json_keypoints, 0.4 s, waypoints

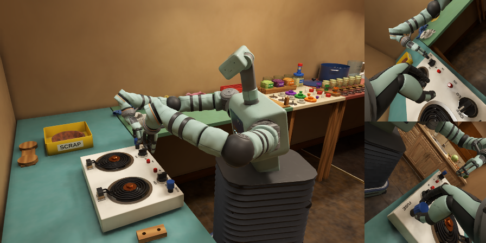R 588 -60 105, 0 0 -100, -45 89 0, 21, tips 12 22 104, 20 54 105, 5 56 105. L 527 181 182, 0 0 -100, -38 93 0, 22, tips 13 -22 104, 17 -57 106, 3 -57 106. Base. Camera 524 1108 663, -11 -92 -37, -99 12 1
{"right": {"points": [587.3, -59.4, 225.3, 596.9, -77.7, 105.3, 578.4, -41.4, 105.2], "thumb": [12.4, 21.8, 104.4], "index": [20.0, 54.4, 105.2], "middle": [5.3, 55.7, 104.7]}, "left": {"points": [527.5, 181.0, 302.3, 519.4, 200.9, 182.3, 535.4, 161.8, 182.2], "thumb": [13.2, -22.1, 104.4], "index": [17.3, -57.1, 105.6], "middle": [3.3, -56.8, 105.5]}, "base": [0.0, 0.0, 0.000]}

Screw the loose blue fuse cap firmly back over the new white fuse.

{"right": {"points": [587.6, -59.5, 221.7, 593.6, -70.9, 101.7, 582.0, -48.1, 101.7], "thumb": [13.4, 35.9, 100.5], "index": [18.9, 47.6, 103.2], "middle": [5.2, 48.7, 101.9]}, "left": {"points": [527.9, 181.6, 301.9, 519.9, 201.0, 181.9, 536.2, 161.8, 182.0], "thumb": [13.1, -22.2, 104.4], "index": [17.4, -57.4, 105.1], "middle": [3.3, -57.4, 105.1]}, "base": [0.2, 0.1, 0.000]}
